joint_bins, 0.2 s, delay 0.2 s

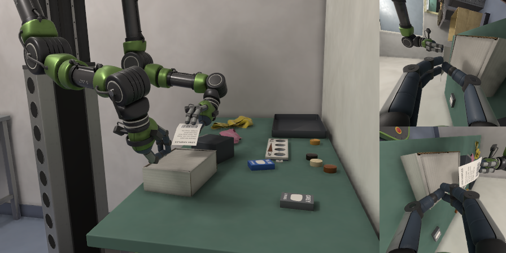R joints -3 22 62 14 -88 -108, 541 -59 127, -28 77 -57, -20 54 82, 0, tips 0 -5 145, 12 4 146, -12 4 146. L joints 21 -4 86 41 -89 -97, 457 143 156, 28 -95 -15, -10 13 -99, 0, tips 0 5 145, 12 -7 146, -12 -7 147. Torso joints 781. Base. Camera 1206 -639 374, -68 70 -20, 72 69 -4

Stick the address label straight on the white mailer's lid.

128 128 129 128 128 128 0 128 128 128 128 128 128 128 128 128 120 134 123 125 128 129 0 128 128 128 128 127 129 128 128 128 128 128 128 128
